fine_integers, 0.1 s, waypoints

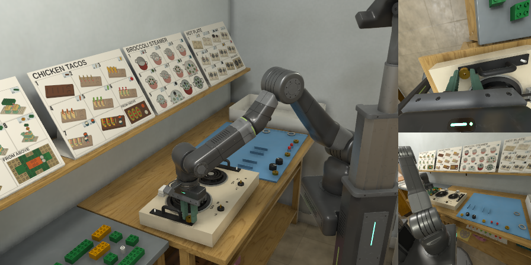R -154 600 84, 0 0 -100, 61 79 0, 25. Base. Camera -1191 588 830, 92 -3 -39, -4 -100 -3
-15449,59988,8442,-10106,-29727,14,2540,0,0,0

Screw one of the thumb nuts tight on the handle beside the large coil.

-15347,59981,8355,-17005,-26409,12,0,83,-43,-2
